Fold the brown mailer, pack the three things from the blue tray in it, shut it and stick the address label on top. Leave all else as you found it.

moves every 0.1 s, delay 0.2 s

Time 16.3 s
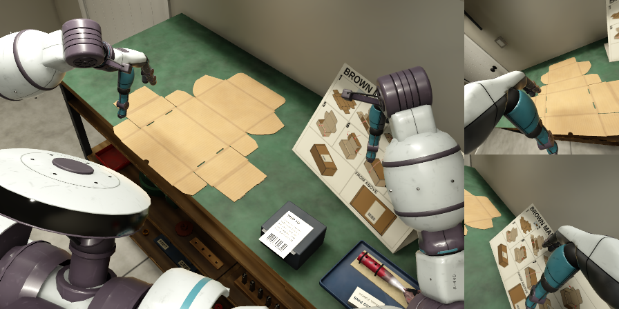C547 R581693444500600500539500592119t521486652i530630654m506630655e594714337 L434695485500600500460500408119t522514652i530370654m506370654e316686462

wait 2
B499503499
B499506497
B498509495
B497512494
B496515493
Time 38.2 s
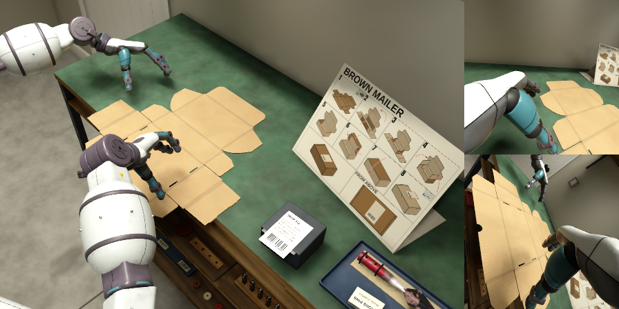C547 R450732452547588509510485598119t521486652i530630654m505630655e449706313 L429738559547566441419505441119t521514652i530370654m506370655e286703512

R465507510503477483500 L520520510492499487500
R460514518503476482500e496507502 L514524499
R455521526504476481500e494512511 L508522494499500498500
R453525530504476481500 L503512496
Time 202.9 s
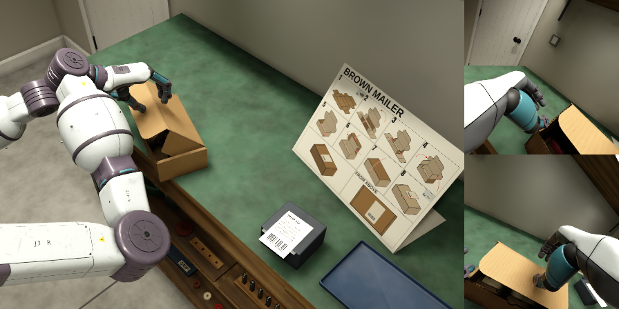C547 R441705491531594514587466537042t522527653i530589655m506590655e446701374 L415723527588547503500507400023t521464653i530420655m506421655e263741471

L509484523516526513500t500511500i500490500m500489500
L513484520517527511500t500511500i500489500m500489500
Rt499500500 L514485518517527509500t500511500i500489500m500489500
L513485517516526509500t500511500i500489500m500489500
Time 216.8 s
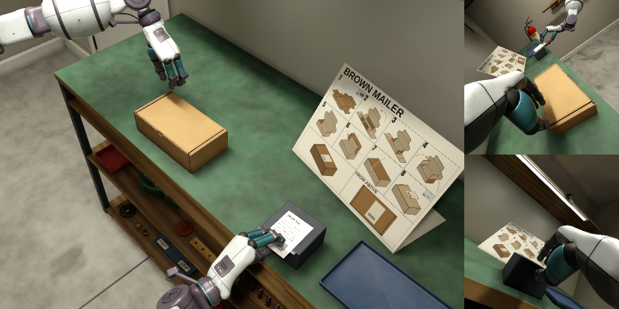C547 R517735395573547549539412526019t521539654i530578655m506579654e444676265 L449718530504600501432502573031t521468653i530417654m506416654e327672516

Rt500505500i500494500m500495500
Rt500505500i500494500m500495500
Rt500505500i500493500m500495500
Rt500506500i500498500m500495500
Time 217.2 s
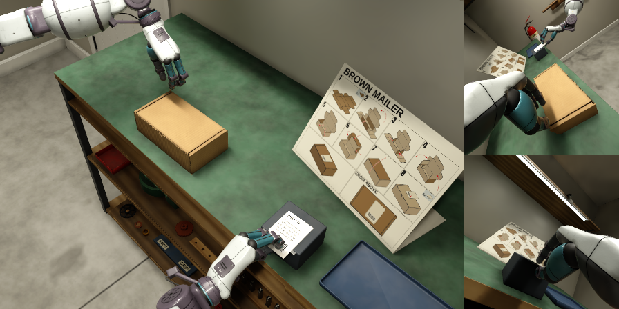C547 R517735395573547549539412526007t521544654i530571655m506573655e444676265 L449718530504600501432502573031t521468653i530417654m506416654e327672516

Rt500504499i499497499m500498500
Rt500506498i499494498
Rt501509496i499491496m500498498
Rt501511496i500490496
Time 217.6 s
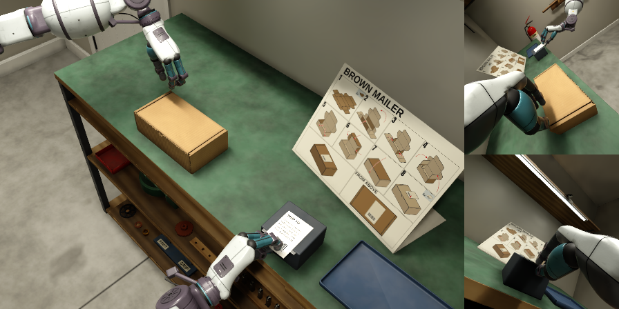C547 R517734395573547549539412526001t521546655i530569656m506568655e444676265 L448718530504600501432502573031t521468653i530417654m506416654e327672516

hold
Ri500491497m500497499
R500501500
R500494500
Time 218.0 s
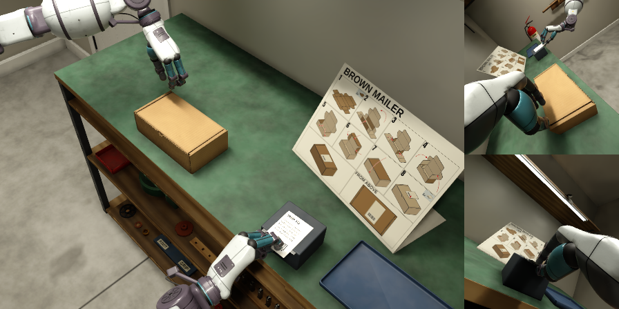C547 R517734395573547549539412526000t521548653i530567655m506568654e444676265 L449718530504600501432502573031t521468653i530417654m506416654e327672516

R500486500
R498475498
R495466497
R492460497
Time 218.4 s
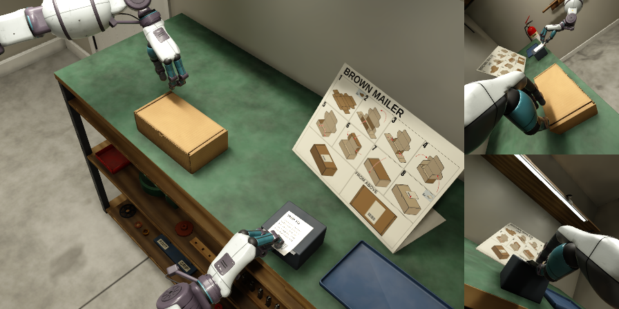C547 R517732396573547549539412526000t521549653i530566655m505568654e444675265 L449718531504600501432502573031t521468653i530417654m506416654e327672516

R490461502
R484468517
R478478532e506509511 L501501500
R475488543e509524522
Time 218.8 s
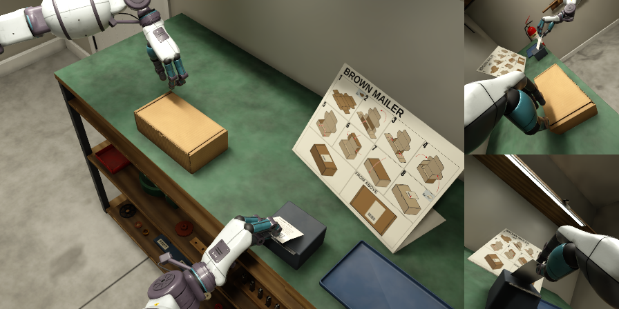C547 R514716395573547549539412526000t521549653i530565655m505568654e443665260 L448718530504600501432502573031t521468653i530417654m506416654e327672516

R474495548e510533530
R473500549500500499500e509538535
R473500549500501499500e508538538
R473499549e507537540
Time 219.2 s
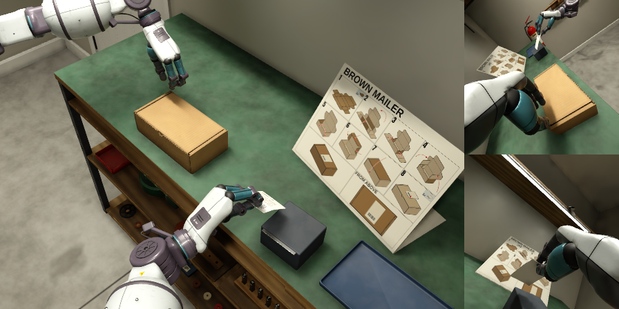C547 R504710412573548549540412526000t521549653i530565655m505568654e446674268 L449718530504600501432502573031t521468653i530417654m506416654e327672516

R473499549e505536542
R473500549e503535545
R473499549e502532547
R472499549e500530549
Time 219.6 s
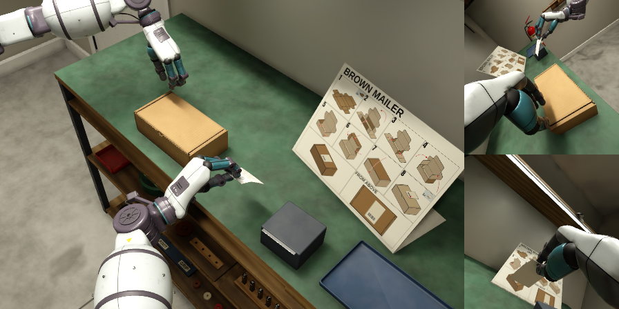C547 R492710432574547548539412526000t521549653i530565655m505568654e449690285 L449718530504600501432502573031t521468653i530417654m506416654e327672516

R472500549t501507498i499494498m501497498e498529551
R473499549500501500500e497526552
R473499548e495524553
R472499548e493521553
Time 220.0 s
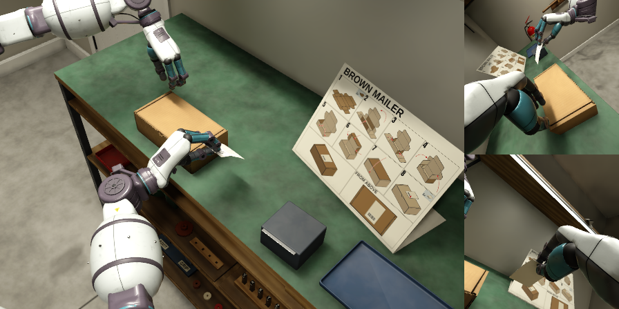C547 R480710454574547548540412526000t521549653i530565655m506568654e449703306 L449718530504600501432502573031t521468653i530417654m506416654e327672516

R473500549e491519553
R473499549501500499500e488516554
R472499548e487514554
R472499548500500500500e485512553
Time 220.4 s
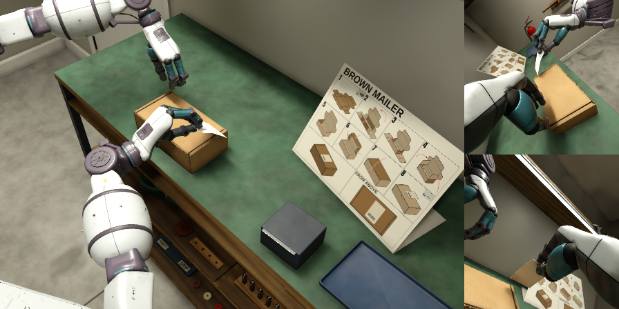C547 R469710475574548547540412526000t521549653i529565655m506567654e446713330 L449718530504600501432502573031t521468653i530417654m506416654e327672516

R475500545e484509549
R484498529e490504531
Re497501510
hold
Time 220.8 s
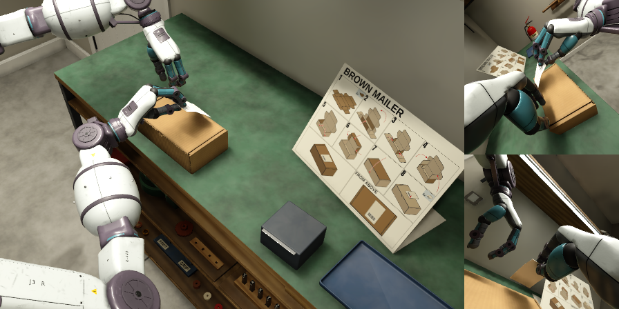C547 R457709495575547547540412525000t521549653i529565655m506567654e440718352 L449718530504600501432502573031t521468653i530417654m506416654e327672516

hold
hold
hold
R499501501
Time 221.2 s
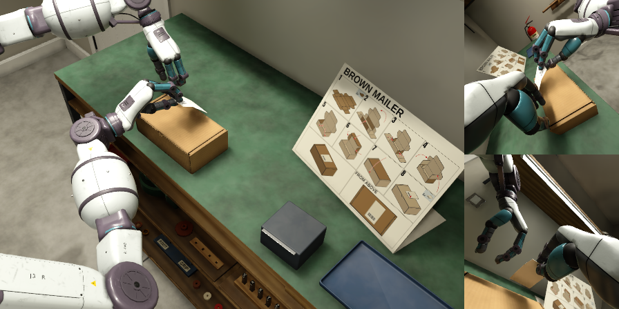C547 R456709497575547547540412525000t521549653i529565655m506567654e439718355 L449718530504600501432502573031t521468653i530417654m506416654e327672516

hold
hold
hold
R499508500
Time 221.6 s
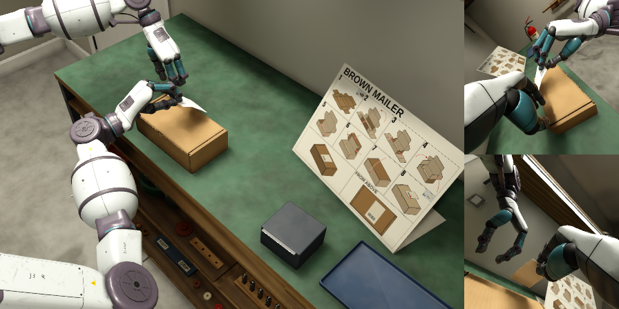C547 R456709498575547547540412525000t521549653i529565655m506567654e439718355 L449718530504600501432502573031t521468653i530417654m506416654e327672516

R499517500
R498522499
R497520498e495505498 L502500497t500498500i500501500m500502500
R495519496e496504497 L512502481m500501500
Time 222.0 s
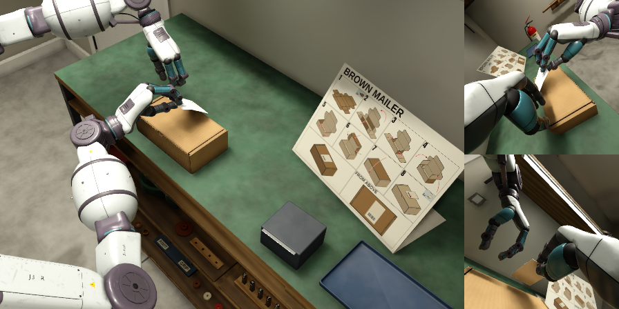C547 R455713498575547547540412525000t521549653i529565655m506567654e438720354 L449718530504600501432502573031t521468653i530417654m506416654e327672516

R494518493e495506495 L523505464t500493498i500504499m500502499
R492518491e494508493 L529508455500499500500t500498500i500502500m500502500
R493515491e495506494 L528507455t500496500i500502500m500501500
R495509495e497503497 L524510462t501493499i500504499m500502500
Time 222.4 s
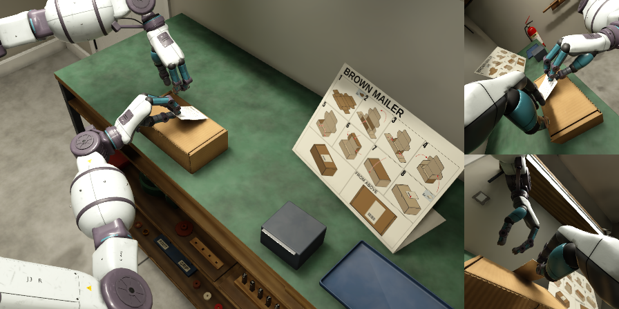C547 R453721496575547547540412525000t521549653i529565655m506567654e436722352 L453719523504600501432502573027t522465653i530418654m506418654e330673514

L518515471t500501500i500499500m500500501
L510518483i500499501
L504518494i500498501
L501518499
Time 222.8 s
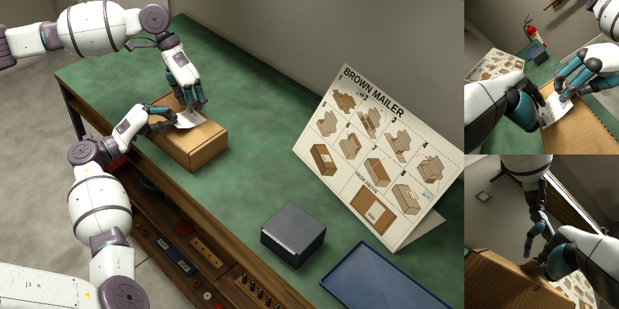C547 R451726493575547547540412525000t521549653i529565655m506567654e434724350 L464723506504600501431502572018t522459652i530422654m506419654e337676509

L500518500
L499512500m500501499
hold
L499510501t500501501i500498501
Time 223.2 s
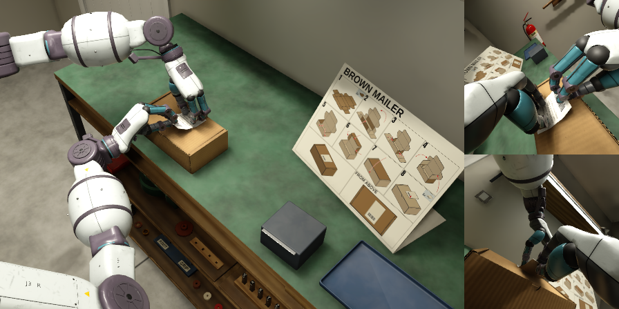C547 R451726494575547547540412525000t521549653i529565655m506567653e434724351 L465730504504600500431503572024t522464653i530421654m506419655e338679507

hold
Rt500506498i500496499m500499500
R501498501500501500500t500502500i500499500 L499509501i501497501
R502496501t500499500i500501500m500501500 L499508501
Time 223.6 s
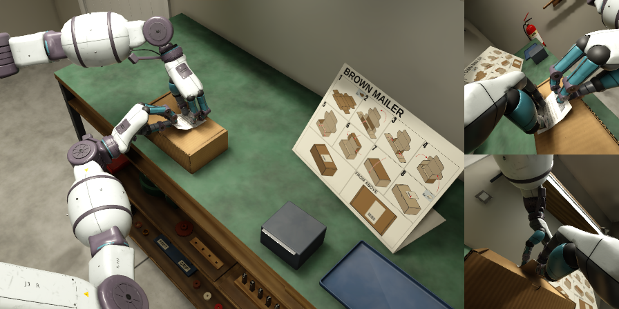C547 R451726494575547547540412525000t521549653i529565655m506567653e434724351 L465730504504600500431503572023t521464653i529421654m506420654e338679507

R502495501
R501495500t500499500i500501500m500501500 Li501497501
R500495500t500500499i500502500m500502500
R500495500t500499499i500504500m500504500 Lt499502500i500496501
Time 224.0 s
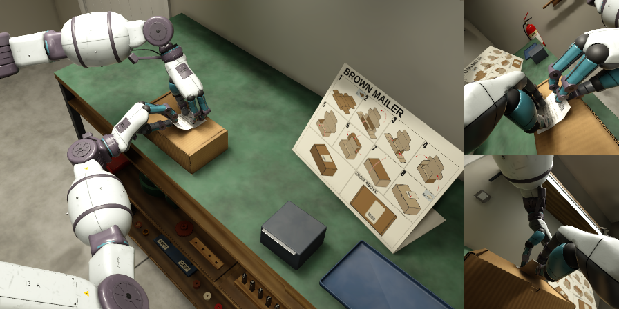C547 R451725494575547546540412525000t522546654i530565655m506568654e434724351 L465730504504600501431503572023t522464653i530421654m506420654e338679507

Rt499496499i500509500m500507500
R499498499t499492499i500513501m500510501 Lt499502500
R495498495t499492499i500510500 Li501495501
R490498491 Lt499503500
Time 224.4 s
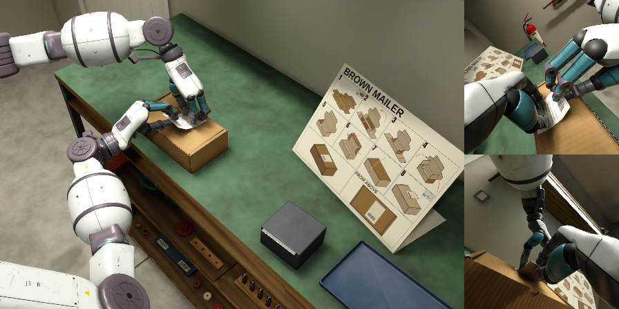C547 R452723494575547546540412525009t522541654i530570655m506572654e435724351 L465730504504600500431503572023t522464653i530421654m506420654e338680507

R487497489t499499498e500502493 Lt498503501
R487496488t498502499e501501493 Li500500501
R486496488t498504499e500501492 Lt497501500i499503499
R487497488t497506499 L500507503t497496499i499506499m500502500
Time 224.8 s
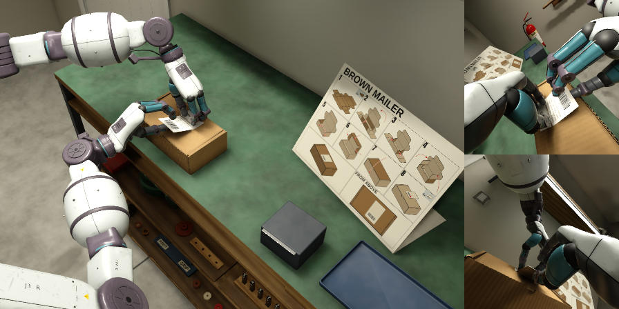C547 R449723491575547546540412525028t523531654i530579655m506579655e434724349 L465730504504600500431503572025t525463653i531417655m506420654e338680507

R490497492t497507499 Lt496497500m500501500
hold
Rt500502501 Lt498499500
Rt501500501 Lt498501500i500499500
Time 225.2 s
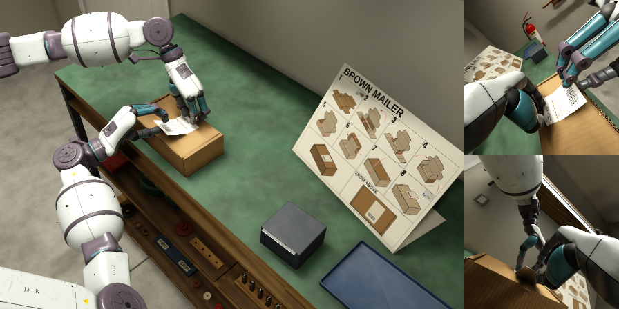C547 R444721487575547546540412525024t521535653i530580655m506580655e434725346 L465730504504600501431502572020t524461652i530421655m506421654e338679507

Lt498505500i500497500m500498500
Lt497506501
R502501501 Lt496507501i500496500
R503501501 Li500497501
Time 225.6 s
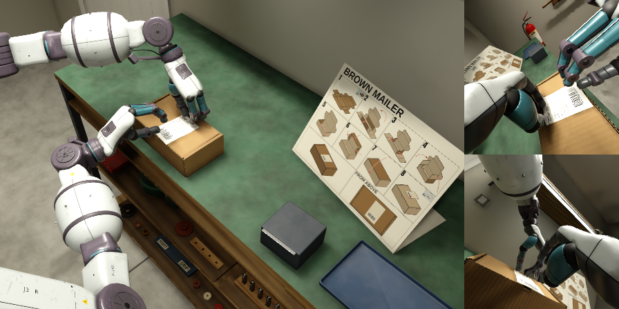C547 R444721487575547546540412525022t521537653i530580655m506580655e434725346 L465730504504600501431502572019t524461652i530422654m506421654e338679507

Lt496506502i500498501
Lt495507502i500500501
hold
hold
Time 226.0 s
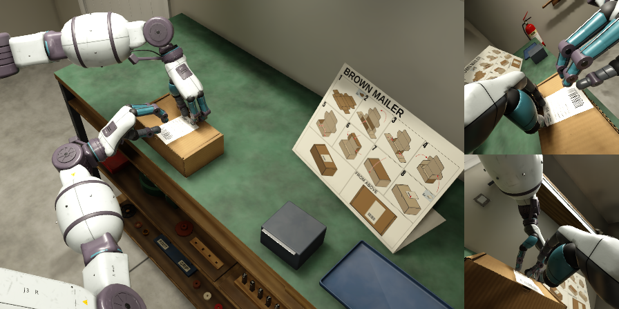C547 R444721486575547546540412525022t521537653i530580655m506580655e434725346 L465730504504600501431502572023t523463653i530419655m506419654e338679507

R511504486493494509500t500497500i500503500m500503500 Lt495508501
R521507472486487517500t500493500i500506500m500506500e531473450 Lt494508501
R526506464483484520500t500491500i500509500m500509500e538459441
R524508466484484520500t500493500e534455446 Lt495508501i500500499
R518510477488488516500e524464461 Lt495508501
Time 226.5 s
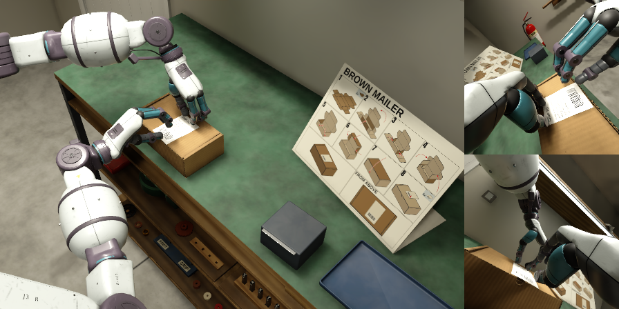C547 R448723481565560547547420537028t521534654i530582655m506582655e440720336 L465730504504600501431502572024t522463653i530419655m506419654e338680507

R513514488492493511500e513478477 L499507504500500499500
R508516497496496505500e504492490 L499507504502500497500
R506517502e499500497 L498507504504500495500
R504518503 L498506502505500494500
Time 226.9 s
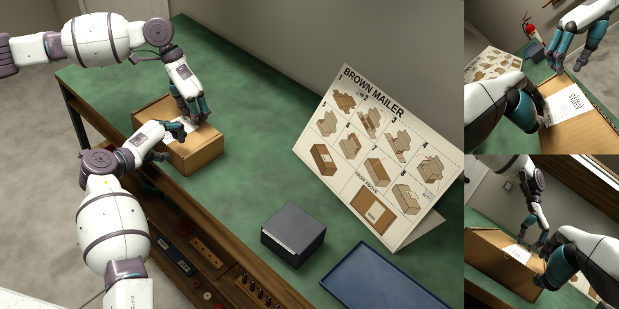C547 R454728470542580544554440558041t521527653i530589655m506589655e450706320 L465730503504600501431502572026t521465653i530419654m506419654e338680507

R504515504 L498506502505501493500
R503510503 L500506504t498505500
L502506506
L504506506t500503500i500501500
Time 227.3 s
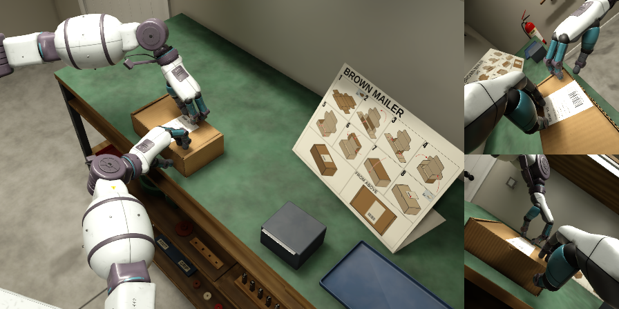C547 R456735471540581544554441560041t521527653i530589655m506589655e449707319 L465730504512599508431502572027t519467654i530419654m506419654e332681510

L505505506t501499500i500501501
L505505506t502497500
L505506506t501497500
L504506506t501497500
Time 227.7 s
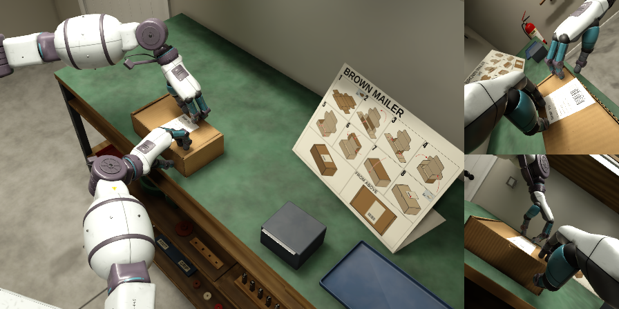C547 R456736471540581544554441560041t521527653i530589655m506589655e449707319 L466730505513599508431503573030t520469653i530420654m506419654e333681509

L504506506t500497500i500499500
Lt498497500i500499500
hold
Lt497498500
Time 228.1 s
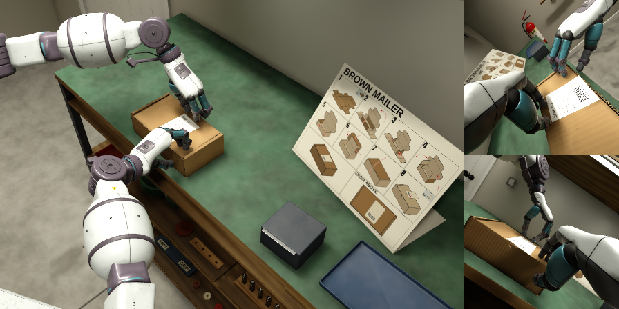C547 R456736471540581544554441560041t521527653i530589655m506589655e449707319 L468730507513599509431503573026t523466653i530420655m506419654e335681508

Li500499500
R501499500 L501505501t496498499
R500484498 L500496500e497496503
R501469494499500501500 L498488498499501500500e497492505
R509462484498501502500t500496500i500504500m500504500 L493487493497502502500t500501500
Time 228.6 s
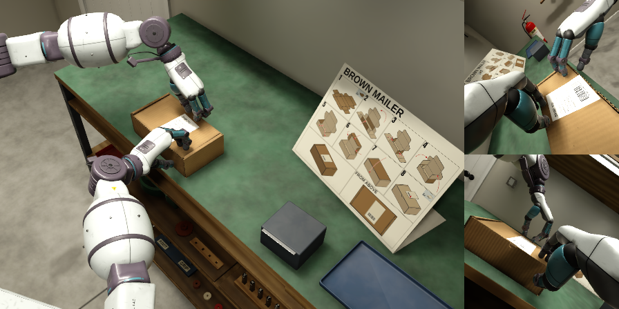C547 R456735471540581544554441560041t521527653i530589655m506589655e449707319 L468730507513599509431502573025t522465654i530420655m506419654e336680508

R519465473497502503500t500492500i500507500m500508500e514470477 L486496487496504505500t502501500
R531468464496503504500t500490500i500509500m500510500e515463468 L485504484495505506500
R538472459495503505500e512460462 L488506485495505506500t501501500
R541475458495503506500e508460460 L493513491
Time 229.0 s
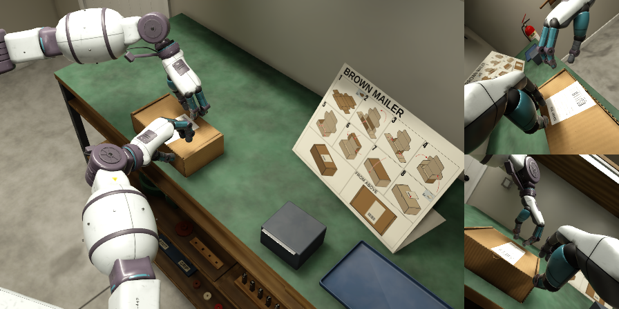C547 R460721465539582541556443560048t521524654i530592655m506593655e454698314 L465726504509599505434502575024t520464653i530419655m506419654e335678510

R541474458495503505500e506459461 L497515497
R540474458495504505500i500501500e503459462 L499511500
R537476461495504505500 L499505500
R524485476 L499497500t501501501
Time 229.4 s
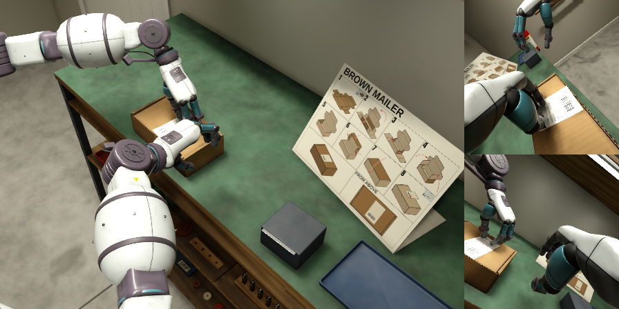C547 R477710446534588534563452561062t521517653i530599655m506600655e458681297 L461730500505600501437502577025t521465653i530419655m506419654e334680509

R509496492 L498490499
R501500500 L493490495
R499500501499500500500 L487495490
L485502488
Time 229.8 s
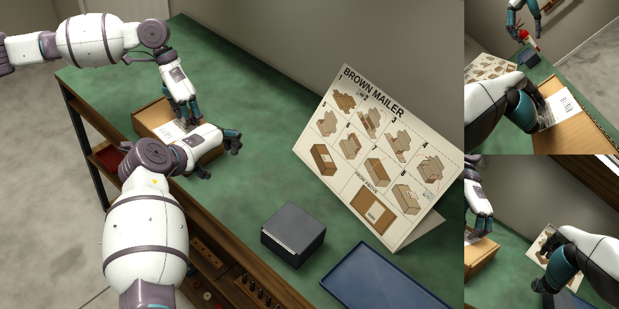C547 R487703435531590529567457561062t521516653i530599655m506600655e458671287 L460728499504600501437502577026t521465653i530419655m506419654e334680509

R500500500 L488506489
L494511493
L499514498
L500510501
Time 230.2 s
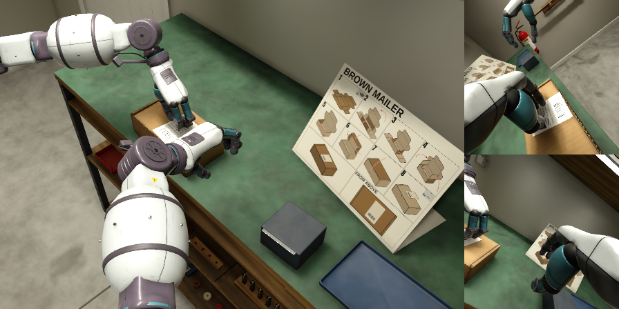C547 R487703435531591528567458561062t521516653i530599655m506600655e458671288 L455728495505600501437502577026t521465653i530419655m506419654e328682512

L500506500
L499498500t499500500
L498490499e498494504
L493489494e492495506
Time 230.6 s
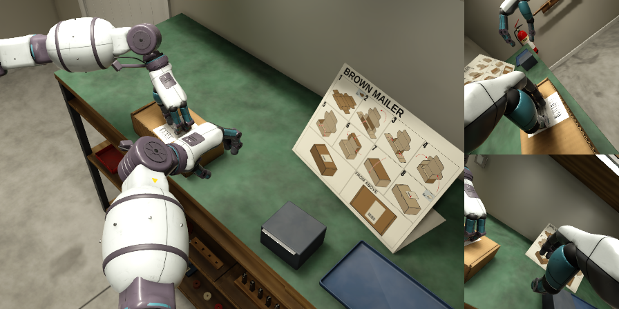C547 R487703435531591528567458561062t521516653i530599655m506600655e458671288 L455730495504600501437502577025t521465653i530419655m506419654e328683511

L487494489e487500506
L485502487e486505504
L488506490e489506503
L494512495e494507500
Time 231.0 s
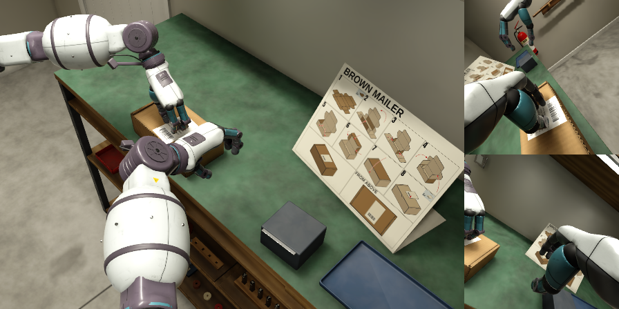C547 R487703435531591528567458561062t521516653i530599655m506600655e458671288 L452727492504600501437502577026t521465653i530419655m506419654e324682513

L499516498e498507498
L501509500
hold
Lt500499500
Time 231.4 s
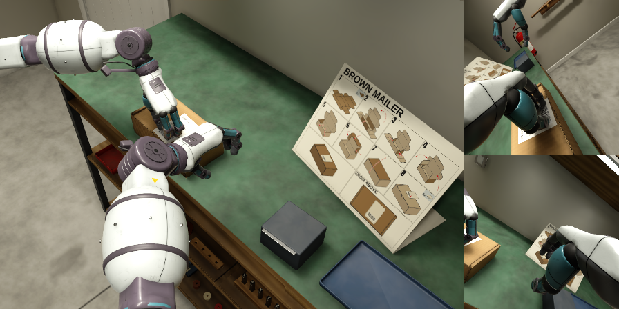C547 R487703435531591528567458561062t521516653i530599655m506600655e458671288 L448730489505600501437502577026t522465653i530420655m506419654e321684514

hold
hold
hold
hold
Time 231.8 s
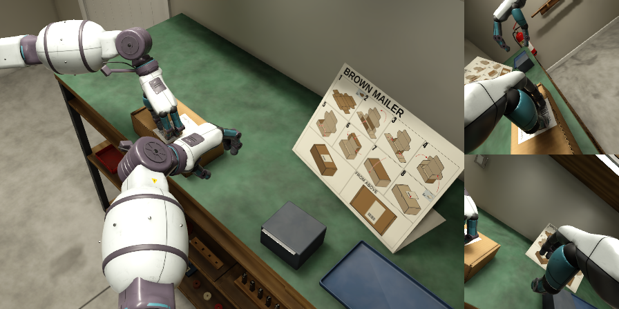C547 R487703435531591528567458561062t521516653i530599655m506600655e458671288 L448730489504600501437502577026t521465653i530420654m506419654e321684514

R501500501
hold
R501500501 Lt500498499
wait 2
Lt500498500
L500506500
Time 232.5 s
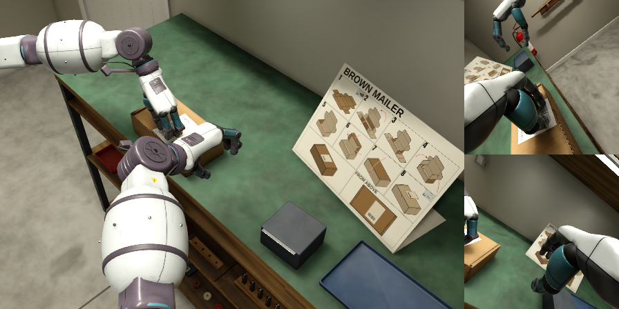C547 R486703435531591528567458561062t521516653i530599655m506600655e458671288 L448730489504600501437502577026t521465653i530420654m506419654e321684514

L500493500t500497500
L499479502t500501500i500496500m500497500
L491468509t500506500i500493500m500494500
L480470518500498499500t500511500i500491500m500491500
L468480527501496499500t500512500i500490500m500490500e466489515
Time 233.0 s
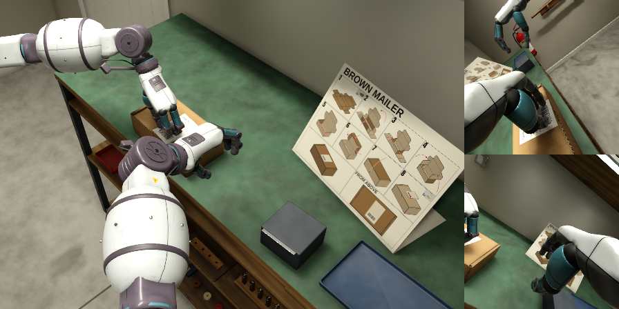C547 R487703435531591528567458561062t521516653i530599655m506600655e458671288 L448727489504600501437502577025t521464653i530418655m506418654e321683515

L461486534502496499500t500512500i500490500m500489500e458490516
L458488537501496499500t500510500i500491500m500491500e455491515
L458490537501495500500
L458489537502495500500
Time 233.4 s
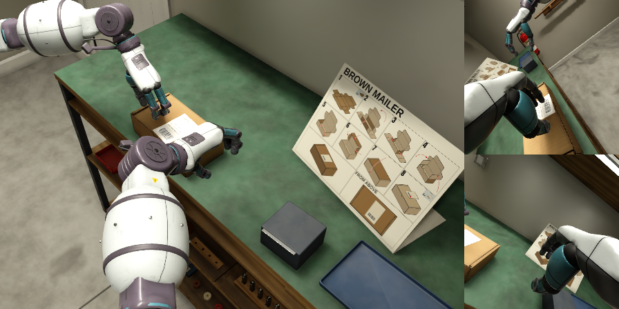C547 R487702435531591528567458561062t521516653i530599655m506600655e458671288 L436716500506600503433502575050t521477653i530406655m506407654e307678521

L458489536502495499500
L458490535501495499500
L458489536501496500500e458488504
L458489537502496500500e460485503
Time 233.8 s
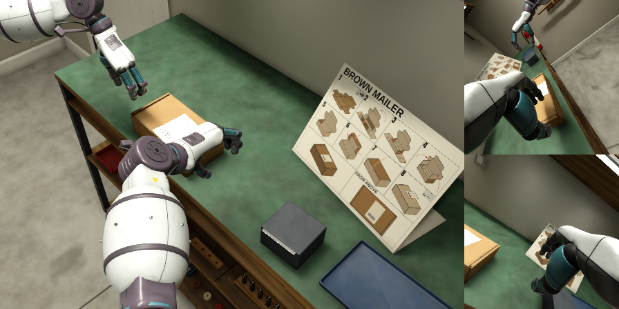C547 R487703435531591528567458561062t521516653i530599655m506600655e458671288 L418711516507600506428501569062t521483653i530401655m506401654e288675525

L459490537502495500500e460487501
L459491536501495500500e461489500
L461490534501496499500e465489499
L476493521
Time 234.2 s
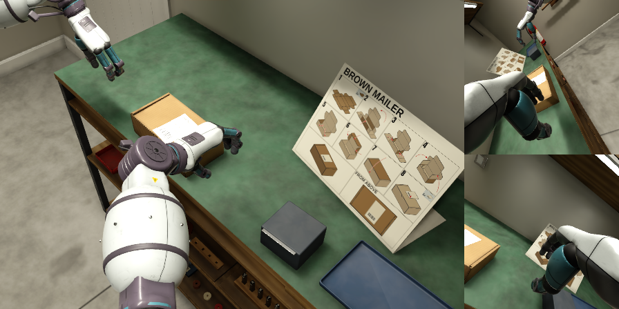C547 R487703435531591528567458561062t521516653i530599655m506600655e458671288 L400706532508599509423500564062t521483653i530401655m506401654e269670526

L492497507501499500500
hold
hold
L501501500500500501500
